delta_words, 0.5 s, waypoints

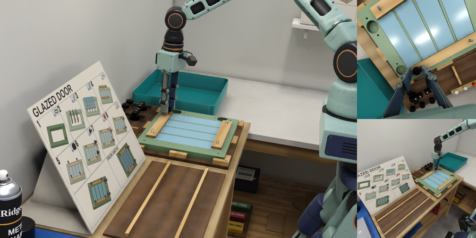R 23 627 1781, 0 100 0, -46 0 -89, 34. Base. Camera 1534, 3 35 93, 100 -9 0

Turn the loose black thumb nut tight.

R away 1 cw 38 close 16 B500500500
